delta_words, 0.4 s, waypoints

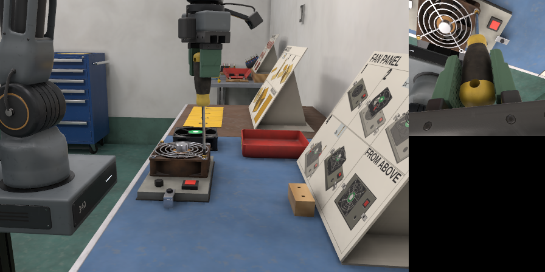R 0 56 723, -1 100 -1, 48 0 -88, 31. Base. Camera 288, 0 25 97, 100 -1 0

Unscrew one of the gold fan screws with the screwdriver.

R down 4 ccw 25 close 10 B500500500
